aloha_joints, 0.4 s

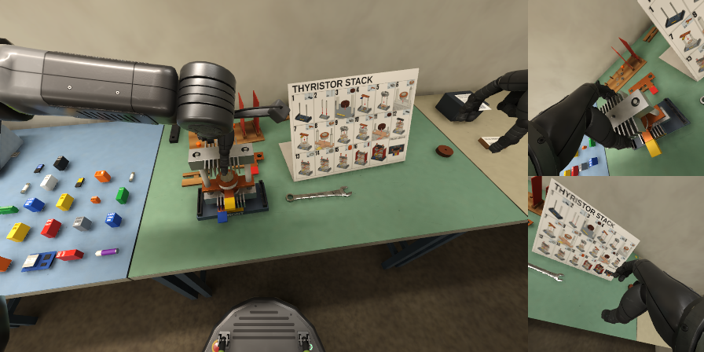R joints 105 87 -71 116 -95 84 -150, 408 -404 314, 0 0 -100, 100 0 0, 70, tips 15 4 124, 24 89 125, 7 89 125, -10 40 66, -22 39 59. L joints 114 30 -100 121 69 -92 97, 440 92 220, -2 11 -99, -99 -15 0, 85, tips 15 3 124, 24 -98 125, 7 -98 125, -10 -43 56, -22 -42 51. Torso joints 260. Base. Head 0 48. Camera 104 -2 563, 62 0 -79, 0 -100 0
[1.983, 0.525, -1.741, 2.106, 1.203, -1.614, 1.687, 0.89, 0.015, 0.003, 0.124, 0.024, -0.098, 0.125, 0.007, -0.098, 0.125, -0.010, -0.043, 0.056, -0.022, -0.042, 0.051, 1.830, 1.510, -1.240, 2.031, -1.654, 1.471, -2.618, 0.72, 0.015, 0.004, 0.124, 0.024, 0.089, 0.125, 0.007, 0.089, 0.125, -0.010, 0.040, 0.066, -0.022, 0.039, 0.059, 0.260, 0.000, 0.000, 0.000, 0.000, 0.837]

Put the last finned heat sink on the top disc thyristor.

[1.975, 0.520, -1.745, 2.107, 1.195, -1.613, 1.696, 0.74, 0.016, -0.030, 0.124, 0.023, -0.081, 0.126, 0.006, -0.082, 0.125, -0.011, -0.043, 0.056, -0.021, -0.042, 0.052, 1.830, 1.511, -1.240, 2.032, -1.654, 1.470, -2.618, 0.72, 0.015, 0.004, 0.124, 0.024, 0.089, 0.125, 0.007, 0.089, 0.125, -0.010, 0.040, 0.066, -0.021, 0.039, 0.059, 0.260, 0.000, 0.000, 0.000, 0.002, 0.837]
